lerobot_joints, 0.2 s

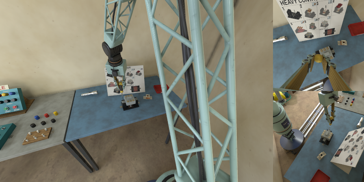R joints -9 23 115 -17 30 53, 746 66 247, 25 -11 -96, -49 -87 -3, 31. Torso joints 143. Base. Head -20 38. Camera 61 180 725, 74 -27 -61, -34 -94 0
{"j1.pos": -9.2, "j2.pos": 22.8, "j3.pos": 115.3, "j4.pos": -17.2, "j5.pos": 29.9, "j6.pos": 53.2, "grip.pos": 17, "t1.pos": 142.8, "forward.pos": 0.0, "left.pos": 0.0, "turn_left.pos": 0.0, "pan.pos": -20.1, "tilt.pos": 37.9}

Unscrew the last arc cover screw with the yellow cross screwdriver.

{"j1.pos": -10.8, "j2.pos": 23.9, "j3.pos": 113.2, "j4.pos": -21.2, "j5.pos": 34.3, "j6.pos": 71.9, "grip.pos": 0, "t1.pos": 142.8, "forward.pos": 0.0, "left.pos": 0.0, "turn_left.pos": 0.0, "pan.pos": -20.1, "tilt.pos": 37.9}
